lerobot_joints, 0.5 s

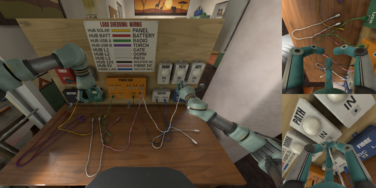R joints 50 49 -54 110 3 -58 -100, 686 -278 274, 100 2 0, 0 -17 -99, 1, tips 0 -8 146, 7 4 146, -8 5 147. L joints 109 44 -99 88 143 -117 -67, 533 278 268, 0 0 -100, 87 50 0, 26, tips 0 21 132, 19 -10 133, -18 -10 132. Torso joints 360. Base. Head 0 36. Camera 113 0 610, 81 0 -59, 0 -100 0
{"right_j1.pos": 50.1, "right_j2.pos": 49.0, "right_j3.pos": -53.6, "right_j4.pos": 109.8, "right_j5.pos": 3.3, "right_j6.pos": -58.3, "right_j7.pos": -99.8, "right_grip.pos": 1, "right_thumb_x.pos": 0.0, "right_thumb_y.pos": -7.8, "right_thumb_z.pos": 146.2, "right_index_x.pos": 7.3, "right_index_y.pos": 4.4, "right_index_z.pos": 146.1, "right_middle_x.pos": -7.6, "right_middle_y.pos": 4.7, "right_middle_z.pos": 146.6, "left_j1.pos": 109.4, "left_j2.pos": 44.1, "left_j3.pos": -98.5, "left_j4.pos": 88.4, "left_j5.pos": 142.7, "left_j6.pos": -116.8, "left_j7.pos": -67.0, "left_grip.pos": 18, "left_thumb_x.pos": 0.0, "left_thumb_y.pos": 21.0, "left_thumb_z.pos": 132.1, "left_index_x.pos": 18.8, "left_index_y.pos": -10.5, "left_index_z.pos": 132.9, "left_middle_x.pos": -17.9, "left_middle_y.pos": -10.3, "left_middle_z.pos": 132.3, "t1.pos": 359.5, "forward.pos": 0.0, "left.pos": 0.0, "turn_left.pos": 0.0, "pan.pos": 0.1, "tilt.pos": 36.0}

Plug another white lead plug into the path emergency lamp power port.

{"right_j1.pos": 51.4, "right_j2.pos": 47.7, "right_j3.pos": -54.2, "right_j4.pos": 106.6, "right_j5.pos": 2.9, "right_j6.pos": -56.2, "right_j7.pos": -100.5, "right_grip.pos": 6, "right_thumb_x.pos": 0.0, "right_thumb_y.pos": 7.8, "right_thumb_z.pos": 137.2, "right_index_x.pos": -13.0, "right_index_y.pos": -7.5, "right_index_z.pos": 131.7, "right_middle_x.pos": 12.7, "right_middle_y.pos": -7.3, "right_middle_z.pos": 132.1, "left_j1.pos": 109.1, "left_j2.pos": 43.8, "left_j3.pos": -98.5, "left_j4.pos": 87.8, "left_j5.pos": 142.6, "left_j6.pos": -116.9, "left_j7.pos": -67.3, "left_grip.pos": 18, "left_thumb_x.pos": 0.0, "left_thumb_y.pos": 21.4, "left_thumb_z.pos": 132.1, "left_index_x.pos": 18.4, "left_index_y.pos": -9.9, "left_index_z.pos": 132.7, "left_middle_x.pos": -17.8, "left_middle_y.pos": -10.2, "left_middle_z.pos": 132.3, "t1.pos": 359.6, "forward.pos": 0.0, "left.pos": -0.1, "turn_left.pos": 0.0, "pan.pos": 0.1, "tilt.pos": 36.0}
